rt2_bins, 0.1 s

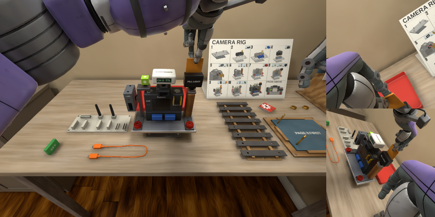R 387 -272 320, 0 0 -100, 76 64 0, 22, tips 15 21 124, 15 72 125, 6 43 74, -10 40 66. L 600 -98 293, 12 -2 -99, -99 -9 -12, 0, tips 14 -39 124, 25 -50 125, 5 -53 125, -10 -43 55. Base. Head 0 40. Camera 189 0 439, 77 0 -64, 0 -100 0

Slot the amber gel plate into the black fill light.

0 128 128 128 128 128 128 197 128 128 128 128 128 128 128 128 128 128 128 128 128 128 128 128 128 128 255 129 127 127 128 129 127 128 129 127 128 128 128 128 128 128 128 128
